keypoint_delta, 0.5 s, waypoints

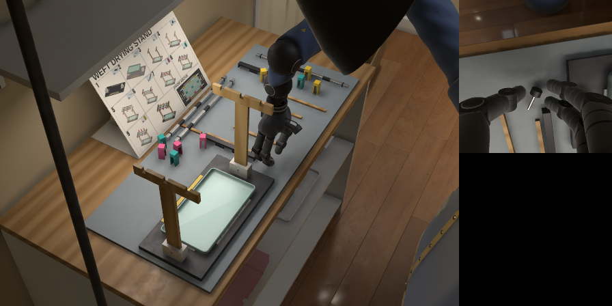R 134 1263 1243, 0 100 -1, -68 0 -73, 29, tips 0 -26 176, 15 25 178, -15 26 178. Base. Camera 1318, 0 71 70, 100 0 0

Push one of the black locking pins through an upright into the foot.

R499526497495499501505500504t500500500i500500500m500500500 B500500500
